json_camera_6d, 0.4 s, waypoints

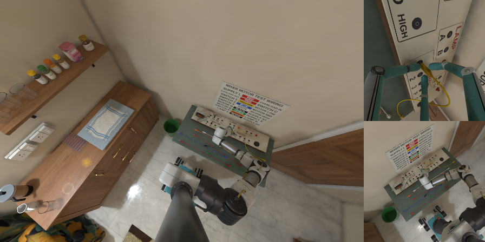R 508 114 1225, 65 8 75, 65 -56 -51, 20, tips 0 -16 199, 15 9 200, -14 9 200. Base. Camera 1991, 0 -42 -91
{"arm": {"position": [0.508, 0.114, 1.225], "rotation": [-0.381, -0.823, 0.421, 0.655, -0.562, -0.506], "gripper": 0.020, "thumb": [0.000, -0.016, 0.199], "index": [0.015, 0.009, 0.200], "middle": [-0.014, 0.009, 0.200]}, "base": [0.000, 0.000, 0.000]}

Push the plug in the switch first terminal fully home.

{"arm": {"position": [0.513, 0.111, 1.223], "rotation": [-0.388, -0.838, 0.383, 0.878, -0.462, -0.123], "gripper": 0.020, "thumb": [0.000, -0.016, 0.199], "index": [0.015, 0.009, 0.199], "middle": [-0.014, 0.008, 0.200]}, "base": [0.000, 0.000, 0.000]}
